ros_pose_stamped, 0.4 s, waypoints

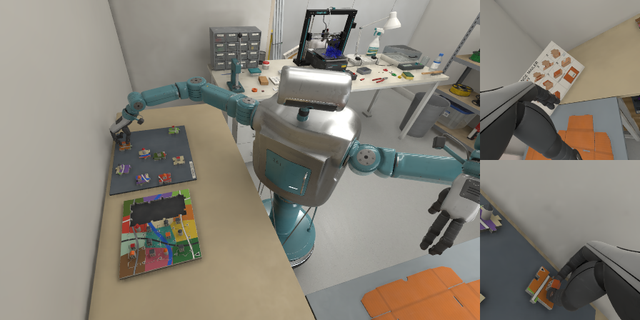R 438 -732 834, 0 0 -100, 84 -54 0, 3, tips 15 33 124, 16 59 125, 7 44 72. L 360 421 1127, 0 0 -100, -100 0 0, 96, tips 15 12 123, 21 -106 124, 4 -106 125. Base. Camera 863 223 1578, -62 -40 -68, -58 81 5
right_pose: {position: {x: 0.4376, y: -0.7320, z: 0.8338}, orientation: {x: 0.879, y: 0.478, z: 0.001, w: 0.001}}
right_gripper: {position: 0.0030}
right_thumb: {thumb_x: 0.0153, thumb_y: 0.0332, thumb_z: 0.1239}
right_index: {index_x: 0.0158, index_y: 0.0589, index_z: 0.1253}
right_middle: {middle_x: 0.0067, middle_y: 0.0435, middle_z: 0.0716}
left_pose: {position: {x: 0.3600, y: 0.4212, z: 1.1267}, orientation: {x: 0.707, y: -0.707, z: 0.000, w: 0.000}}
left_gripper: {position: 0.0960}
left_thumb: {thumb_x: 0.0151, thumb_y: 0.0120, thumb_z: 0.1231}
left_index: {index_x: 0.0212, index_y: -0.1057, index_z: 0.1242}
left_middle: {middle_x: 0.0041, middle_y: -0.1062, middle_z: 0.1253}
base: {forward: 0.0000, left: 0.0000, turn_left: 0.000}

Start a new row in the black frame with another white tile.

right_pose: {position: {x: 0.4427, y: -0.7087, z: 0.8834}, orientation: {x: 0.874, y: 0.485, z: 0.001, w: 0.001}}
right_gripper: {position: 0.0000}
right_thumb: {thumb_x: 0.0157, thumb_y: 0.0402, thumb_z: 0.1222}
right_index: {index_x: 0.0167, index_y: 0.0521, index_z: 0.1236}
right_middle: {middle_x: 0.0067, middle_y: 0.0436, middle_z: 0.0674}
left_pose: {position: {x: 0.3600, y: 0.4213, z: 1.1267}, orientation: {x: 0.707, y: -0.707, z: 0.000, w: 0.000}}
base: {forward: -0.0001, left: 0.0000, turn_left: 0.000}
